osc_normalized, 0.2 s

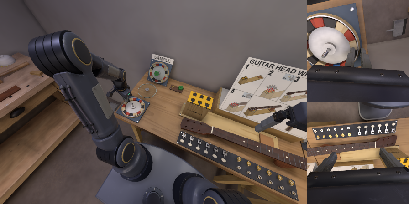R 297 -266 323, 0 0 -100, 0 100 0, 110. L 355 401 39, 1 3 -100, 26 97 4, 14. Base. Camera 36 32 649, 51 25 -82, 44 -90 0

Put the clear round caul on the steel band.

[0.000, 0.000, 0.000, 0.000, 0.000, 0.000, -1.00, 0.017, -0.007, 0.090, 0.002, 0.004, 0.014, 0.13, 0.000, 0.000, 0.000]
